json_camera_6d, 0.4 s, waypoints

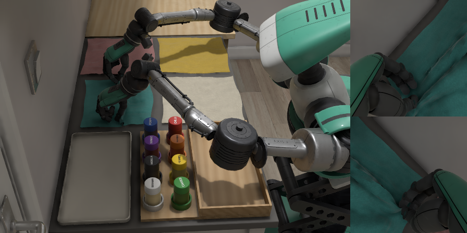R -191 -127 1491, -2 78 63, -97 14 -20, 0, tips 16 47 121, 24 55 124, 5 54 123, -10 43 56, -22 42 51. L -184 2 1347, -3 78 63, 98 14 -13, 8, tips 15 -38 123, 23 -62 125, 6 -60 125, -10 -41 63, -21 -40 57. Base. Camera 863, 1 -78 -63
{"right": {"position": [-0.191, -0.127, 1.491], "rotation": [0.244, 0.610, -0.754, -0.970, 0.140, -0.200], "gripper": 0.000, "thumb": [0.016, 0.047, 0.121], "index": [0.024, 0.055, 0.124], "middle": [0.005, 0.054, 0.123], "ring": [-0.010, 0.043, 0.056], "little": [-0.022, 0.042, 0.051]}, "left": {"position": [-0.184, 0.002, 1.347], "rotation": [0.188, -0.614, 0.767, 0.982, 0.140, -0.129], "gripper": 0.008, "thumb": [0.015, -0.038, 0.123], "index": [0.023, -0.062, 0.125], "middle": [0.006, -0.060, 0.125], "ring": [-0.010, -0.041, 0.063], "little": [-0.021, -0.040, 0.057]}, "base": [0.000, 0.000, 0.000]}

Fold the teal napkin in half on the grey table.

{"right": {"position": [-0.192, -0.127, 1.491], "rotation": [0.244, 0.610, -0.754, -0.970, 0.140, -0.200], "gripper": 0.000, "thumb": [0.018, 0.065, 0.112], "index": [0.021, 0.044, 0.120], "middle": [0.005, 0.044, 0.119], "ring": [-0.010, 0.043, 0.056], "little": [-0.022, 0.042, 0.051]}, "left": {"position": [-0.182, -0.007, 1.340], "rotation": [0.190, -0.610, 0.769, 0.982, 0.133, -0.137], "gripper": 0.039, "thumb": [0.015, -0.018, 0.124], "index": [0.023, -0.076, 0.125], "middle": [0.006, -0.075, 0.126], "ring": [-0.010, -0.041, 0.066], "little": [-0.022, -0.040, 0.059]}, "base": [0.000, 0.000, 0.000]}
